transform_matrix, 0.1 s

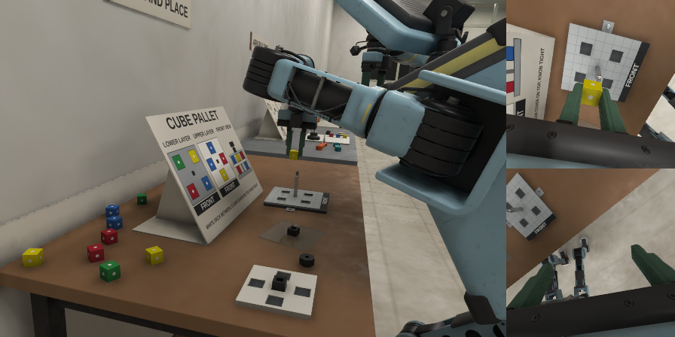R 395 -287 330, 0 1 -100, 0 -100 -1, 110. L 511 -42 152, 2 1 -100, -91 -42 -2, 24. Base. Camera -44 848 352, 60 -76 -24, -77 -63 5
right matrix: 1.000 0.000 -0.002 0.395 0.000 -1.000 0.005 -0.287 -0.002 -0.005 -1.000 0.330; gripper: 0.110
left matrix: 0.416 -0.909 0.018 0.511 -0.909 -0.416 0.014 -0.042 -0.005 -0.022 -1.000 0.152; gripper: 0.024
base: 0.000 0.000 0.000

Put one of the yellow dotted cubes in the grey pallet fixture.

right matrix: 1.000 0.000 0.001 0.393 0.000 -1.000 0.004 -0.286 0.001 -0.004 -1.000 0.331
left matrix: 0.416 -0.909 0.021 0.509 -0.909 -0.416 0.012 -0.041 -0.002 -0.024 -1.000 0.153; gripper: 0.000
base: 0.027 -0.018 -0.018
